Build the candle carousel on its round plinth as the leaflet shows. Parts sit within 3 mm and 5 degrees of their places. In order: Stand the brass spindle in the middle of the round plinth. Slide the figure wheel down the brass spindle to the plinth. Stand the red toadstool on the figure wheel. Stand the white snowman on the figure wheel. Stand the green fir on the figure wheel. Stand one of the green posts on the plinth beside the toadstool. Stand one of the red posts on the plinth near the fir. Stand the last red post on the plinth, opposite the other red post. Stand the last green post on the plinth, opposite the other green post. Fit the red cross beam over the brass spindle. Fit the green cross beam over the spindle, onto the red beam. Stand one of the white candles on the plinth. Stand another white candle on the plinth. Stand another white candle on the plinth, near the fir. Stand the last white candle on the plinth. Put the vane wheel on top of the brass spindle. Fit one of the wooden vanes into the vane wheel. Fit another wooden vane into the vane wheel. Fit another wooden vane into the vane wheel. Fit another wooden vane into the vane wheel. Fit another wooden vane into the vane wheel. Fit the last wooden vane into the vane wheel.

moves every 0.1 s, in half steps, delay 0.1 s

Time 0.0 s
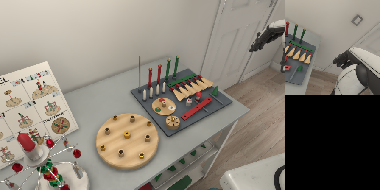C543 R628597411500600500472500596136t521485675i530648677m506649678r482650673l460647646e613503286

hold
R500490500
R500474500
R501478498
R501496498
R500508500
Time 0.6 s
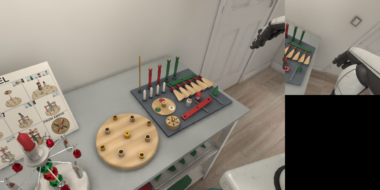C543 R628593411500600500472500596136t521485675i530648677m506649678r482650673l460647646e613503285

hold
hold
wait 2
B500500502
B498503511
B494508528
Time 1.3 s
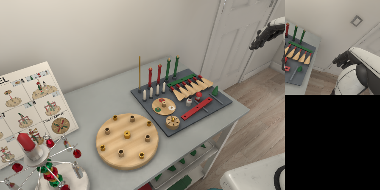C543 R627594412500600500471500596136t521484675i530648677m506649678r482650673l460647646e613503286

B490513544
B487516555
B486518561
B487517559
B489514550
